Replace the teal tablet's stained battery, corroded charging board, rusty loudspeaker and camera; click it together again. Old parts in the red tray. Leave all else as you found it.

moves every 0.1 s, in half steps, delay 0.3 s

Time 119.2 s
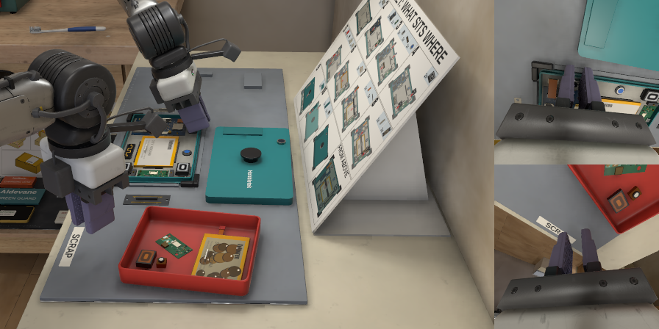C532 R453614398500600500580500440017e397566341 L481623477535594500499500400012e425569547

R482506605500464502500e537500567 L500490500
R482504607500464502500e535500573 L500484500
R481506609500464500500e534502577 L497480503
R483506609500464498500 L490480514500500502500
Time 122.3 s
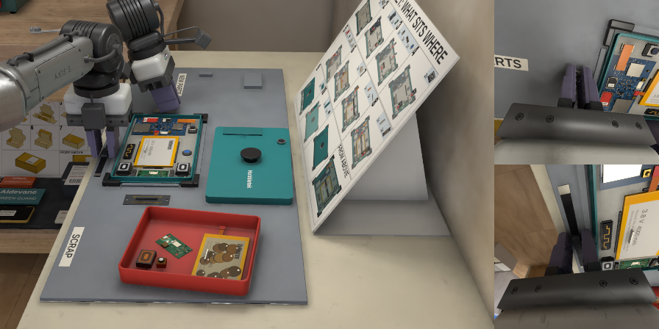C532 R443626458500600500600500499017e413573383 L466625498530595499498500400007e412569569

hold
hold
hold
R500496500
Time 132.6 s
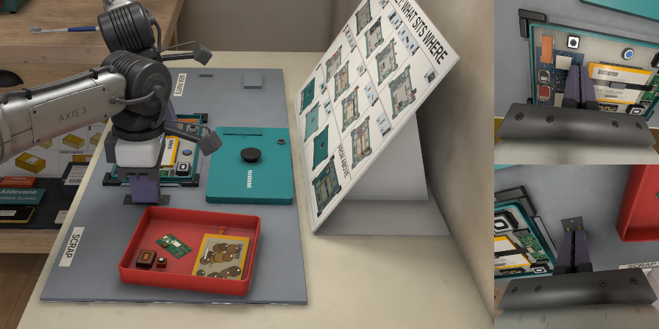C532 R465626426500600500499500400003e409572367 L468623474529596499498500400005e424569550

hold
L500496500
L500492500
L500486500
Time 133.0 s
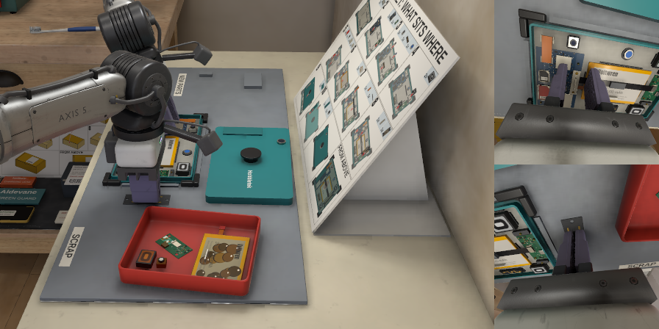C532 R465626426500600500499500400003e409572367 L468623474529596499498500400036e424569550

R500500500 L502482500
R500496500 L507478498502504500500
R500490500 L513476491501508502500
R500484500 L528480480503518505500
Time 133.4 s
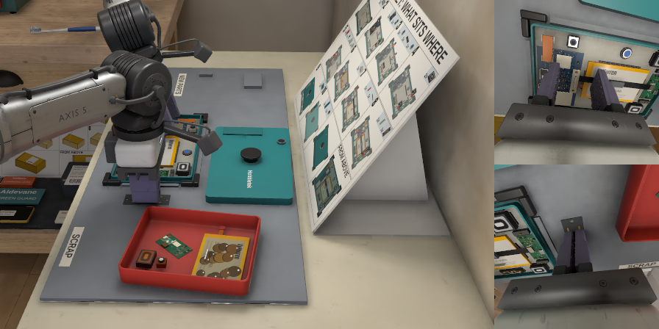C532 R465626426500600500499500400003e409572367 L468620474529596499498500400046e424567550

R500480500 L545486470504530507500
R501474502 L563494456504544507500
R501470511 L577498449504552509500
R501474527 L582502444504556509500e527500410
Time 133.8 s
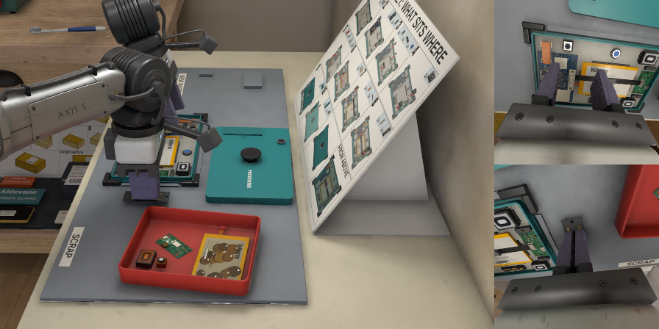C532 R465624426500600500499500400003e409571367 L472617472527596498488502401046e426566545

R500482543 L584502443504558507500
R499496553 L579500448502554507500
R499506555 L572502452500550506500
R499514545 L557504463499540504500
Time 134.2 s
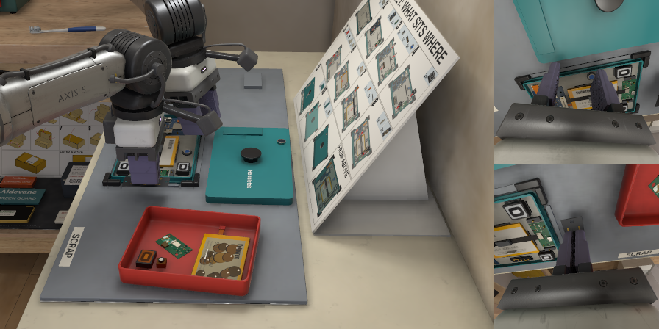C532 R465618431500600500499500400003e410569371 L490616459517598492447502415046e431566527

R499516531 L540502473500528500500
R498512516 L520500486500514500500
hold
L502500500500500498500
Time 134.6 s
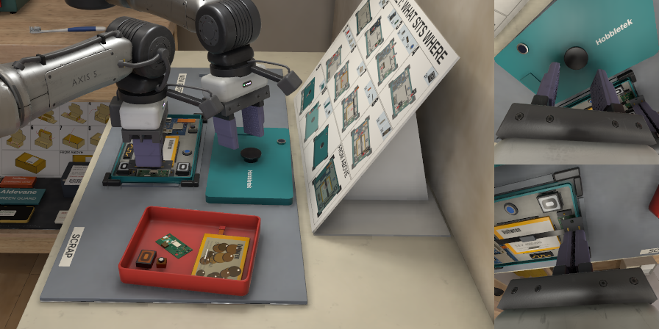C532 R465619440500600499499499400003e412570379 L502617452510599488426499433046e433568506

hold
hold
R502504499500498500500 L500510500
R504510499 L500520500
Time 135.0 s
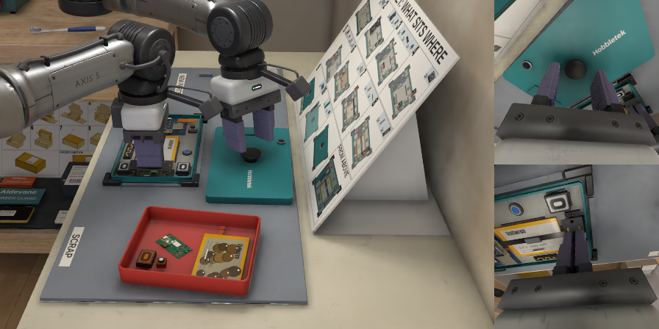C532 R465620442500600500499500400003e412571379 L503617450510599488423500436046e433568504

R502512499 L500526502
R500512498 L500526502
R500512500 L502520500
R500510500 L500512498
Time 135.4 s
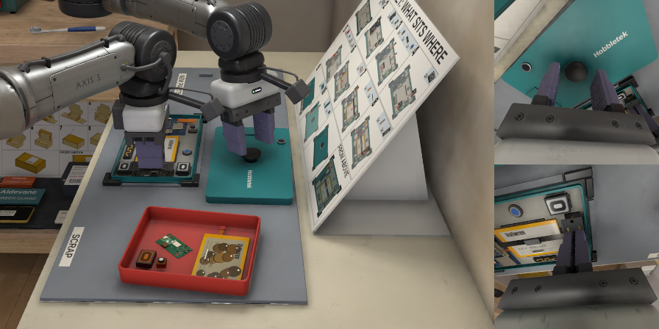C532 R465622441500600500500500400003e412572380 L503620450510599488423500436046e432570504

R500510500e499498498
R500512500
R500516500
R500520500 L500500502
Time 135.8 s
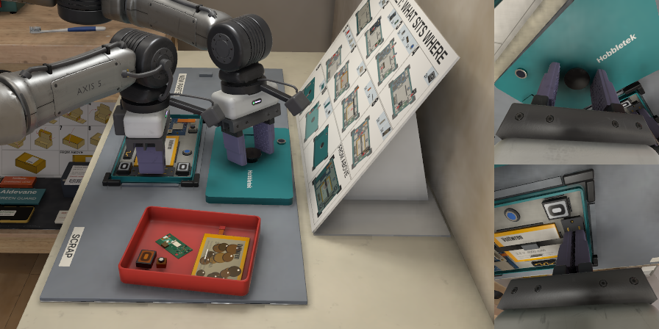C532 R465623441500600500500500400003e412572380 L503623450510599488423500436046e432572503

hold
hold
R500510500
R500502500
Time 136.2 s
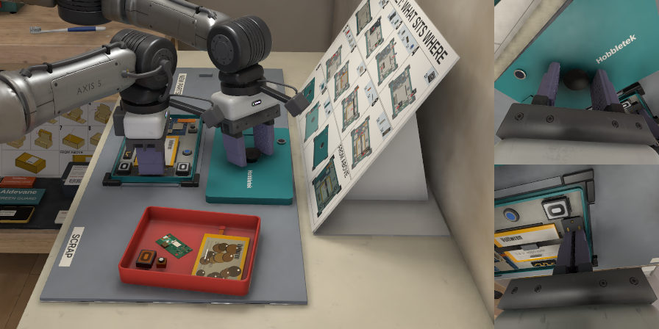C532 R465624441500600500500500400003e412572380 L504623450510599488423500436046e432572504

R500500500
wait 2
R500500500500500500510 L500500500500500500460
R500500500500502500509 L500500500500500500460
L500500500500500500460
